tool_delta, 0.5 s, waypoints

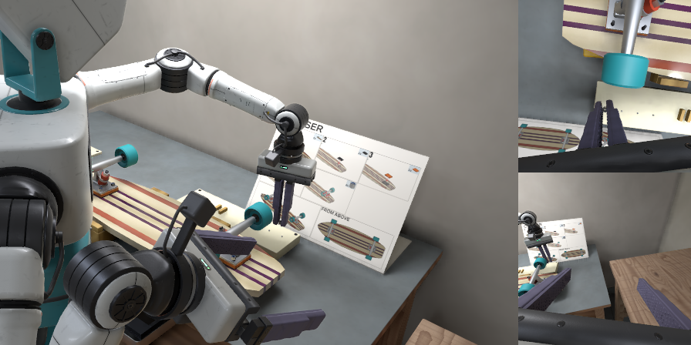R 59 415 529, 65 43 63, 62 19 -76, 128. L 108 654 1072, 1 100 0, -94 0 34, 9. Base. Camera 748, 4 44 90, 100 -8 0

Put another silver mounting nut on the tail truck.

R500500500 L528503395499500434497 B500500500
